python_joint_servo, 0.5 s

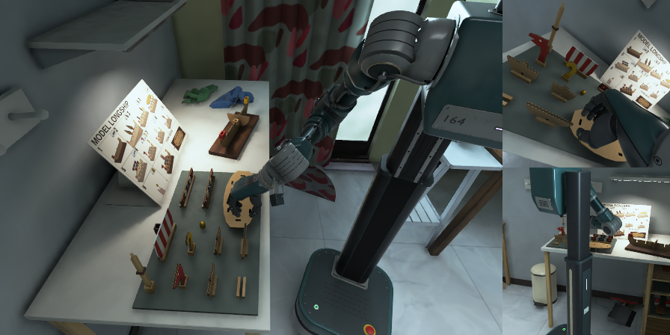R joints -40 16 22 132 -9 -83 70, 226 -403 97, 0 0 -100, 27 -96 0, 23, tips 15 28 124, 21 66 125, 4 66 125, -12 67 122, -28 69 109. Torso joints 794. Base. Camera 653 -196 695, -68 -30 -67, -41 91 1
arm.servo_j([-0.697, 0.282, 0.390, 2.304, -0.150, -1.448, 1.217])
arm.gripper.move(0.023)
arm.move_thumb(0.015, 0.028, 0.124)
arm.move_index(0.021, 0.066, 0.125)
arm.move_middle(0.004, 0.066, 0.125)
arm.move_ring(-0.012, 0.067, 0.122)
arm.move_little(-0.028, 0.069, 0.109)
torso.move(0.794)
base.move(0.000, 0.000, 0.000)

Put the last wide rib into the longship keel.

arm.servo_j([-0.619, 0.314, 0.300, 2.245, -0.169, -1.416, 1.183])
arm.gripper.move(0.024)
arm.move_ring(-0.012, 0.068, 0.122)
